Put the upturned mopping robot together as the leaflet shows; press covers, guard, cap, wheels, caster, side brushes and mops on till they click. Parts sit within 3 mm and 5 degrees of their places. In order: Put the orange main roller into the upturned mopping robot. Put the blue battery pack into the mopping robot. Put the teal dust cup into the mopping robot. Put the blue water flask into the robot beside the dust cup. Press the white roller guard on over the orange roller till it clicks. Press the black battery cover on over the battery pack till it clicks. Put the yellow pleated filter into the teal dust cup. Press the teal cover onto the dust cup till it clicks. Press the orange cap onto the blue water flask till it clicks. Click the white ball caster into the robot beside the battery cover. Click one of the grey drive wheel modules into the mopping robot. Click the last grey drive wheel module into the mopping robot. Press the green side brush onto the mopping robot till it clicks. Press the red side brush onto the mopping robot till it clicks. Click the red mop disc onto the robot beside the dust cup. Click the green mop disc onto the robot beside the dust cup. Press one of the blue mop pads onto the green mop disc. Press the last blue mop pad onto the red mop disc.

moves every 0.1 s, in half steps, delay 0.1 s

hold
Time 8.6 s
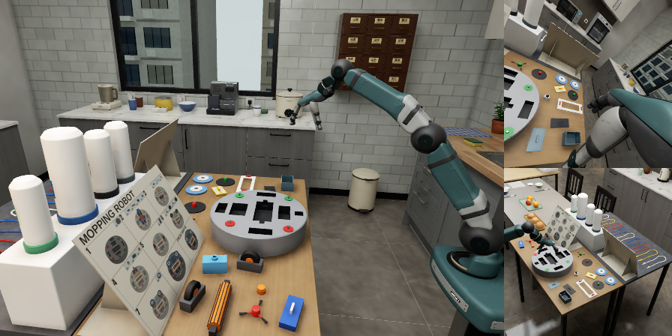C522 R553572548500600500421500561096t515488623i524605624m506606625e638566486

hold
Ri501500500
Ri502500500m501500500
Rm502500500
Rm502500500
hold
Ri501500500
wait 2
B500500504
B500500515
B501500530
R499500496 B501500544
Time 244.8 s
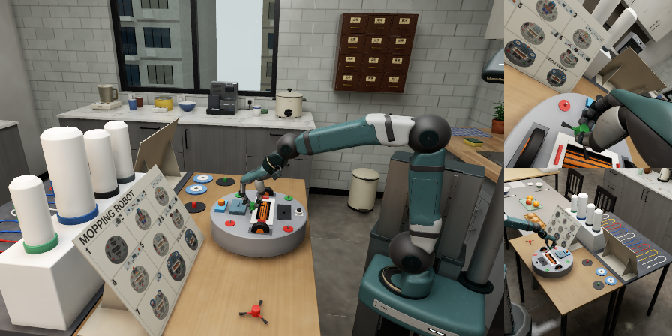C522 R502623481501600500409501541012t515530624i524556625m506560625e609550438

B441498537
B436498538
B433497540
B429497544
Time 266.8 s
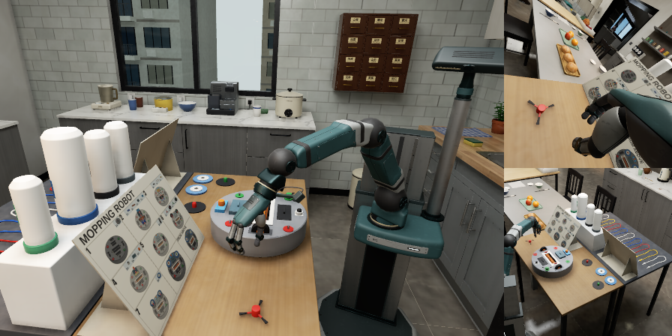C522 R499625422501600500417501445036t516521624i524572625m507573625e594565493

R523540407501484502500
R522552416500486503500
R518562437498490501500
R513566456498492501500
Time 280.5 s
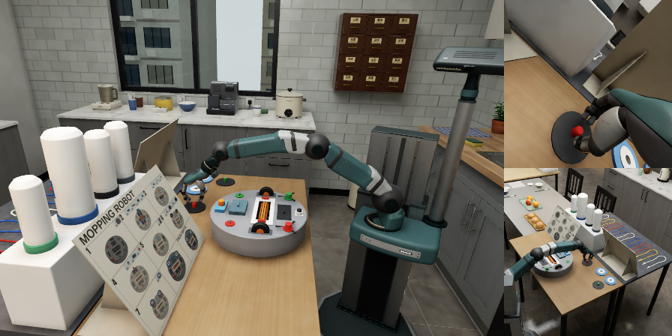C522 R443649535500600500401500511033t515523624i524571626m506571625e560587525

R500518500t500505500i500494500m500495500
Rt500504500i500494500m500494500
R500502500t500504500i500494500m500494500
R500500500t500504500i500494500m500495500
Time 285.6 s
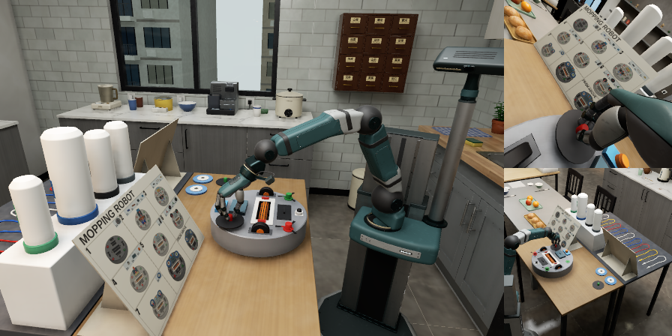C522 R484631474498600498403497476008t515534624i525556626m505557625e595558507

hold
hold
R500504500t506533484i494480491m500485492
R500510500t506535482i494479490m500484491
R500520500t506537482i493478490m500482491
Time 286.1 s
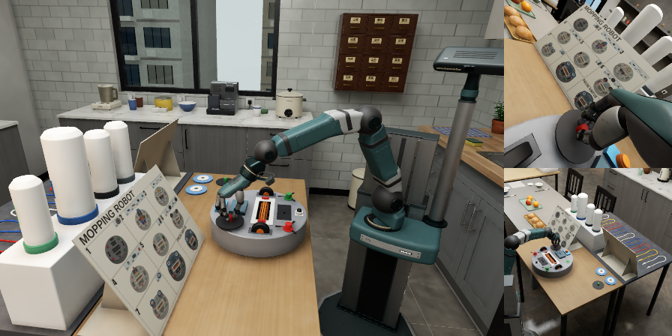C522 R484631474498600498403497476007t515534624i525556626m505557625e595558507

R500526500t506536482m501481490
R500534500
R500544500t504536482i494480491m500481490
R499542501
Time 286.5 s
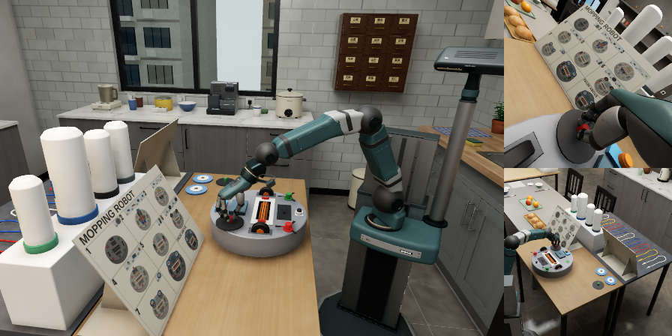C522 R484632474496600498403496476006t515535624i525554626m504557625e595558507

hold
R499528499
R499514499t503528488i495486494m501486494
R499506499t501510497i498495498m501495498
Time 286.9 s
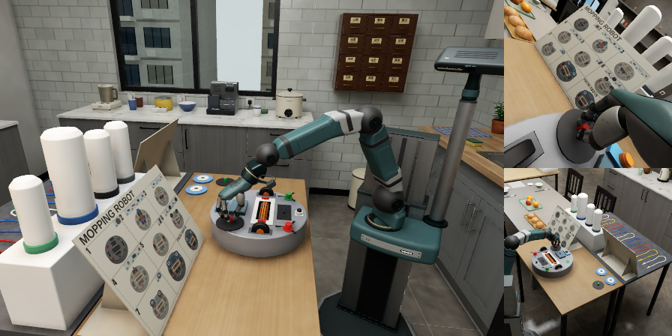C522 R484633474496600498403495476005t516535624i525553626m504557625e595558507

R499500499t500499500i500501500m500501500
R499498499t500497500i500503500m499503500
Rt500496500i500505500m499505500
R500500500t500493500i499514500m500509500
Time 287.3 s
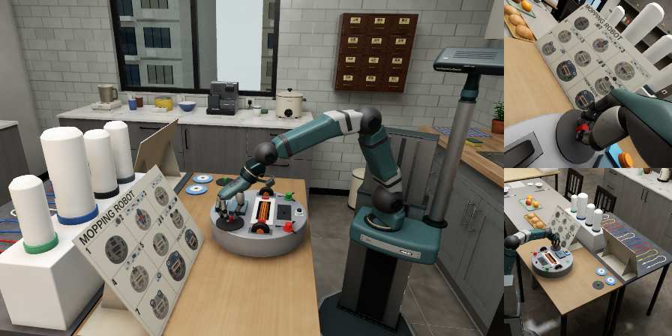C522 R484632474497600498403497476009t516533624i526555626m504558625e595558507

Ri499512499m502507500
Rt500498500i498506499m502503500
R499488501t500496500i499505500m502504500
R499466504500502500500
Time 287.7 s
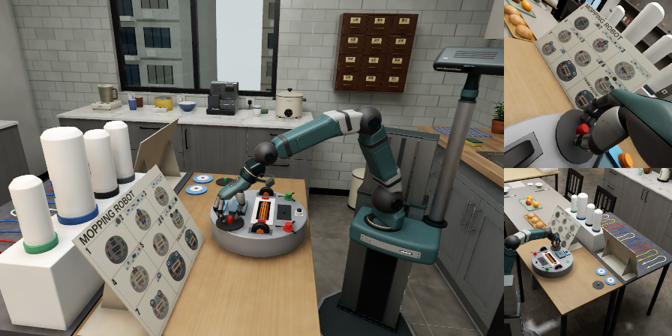C522 R484632474498600498403497476026t515526624i524567625m505567625e595558507

R490454523500506500500i500503500
R470464557500512500500t500499500
R456482587501516499500
R452496603501520499500
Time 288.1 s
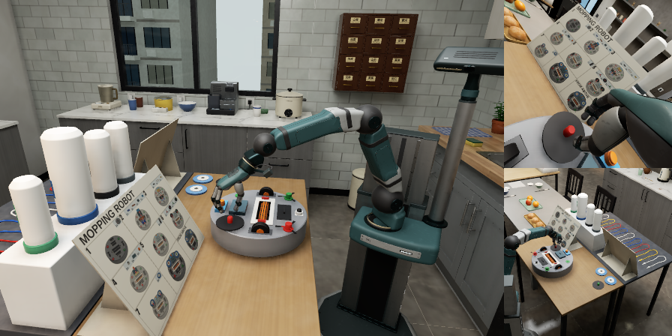C522 R482626477497600498402497479032t515523624i524570625m506570625e595558509

R457500610500520500500
R461502614500520500500
R464502616501520501500
R468502615500518500500
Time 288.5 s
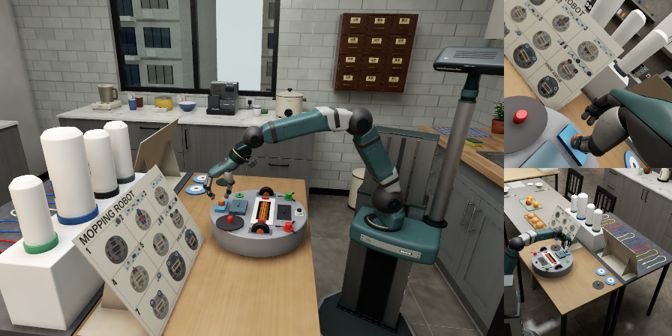C522 R472625500498600498400498494032t515523624i524571625m506570625e589560513

R473504616501518499500
R477506617501518499500
R482506621500520500500
R487506621501520501500
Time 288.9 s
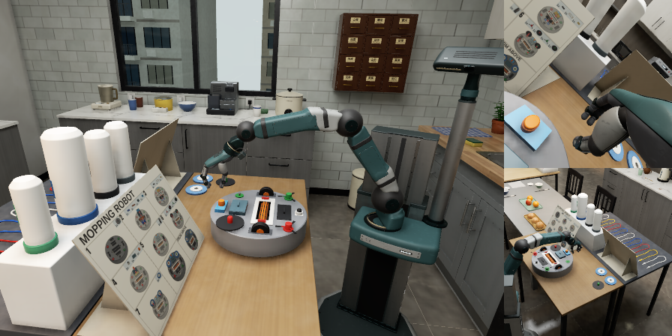C522 R466625524499600499400499508032t515523624i524571625m506570625e584564520

R490508621501518501500
R494508619500518500500
R500510619501518499500
R504512617501518499500
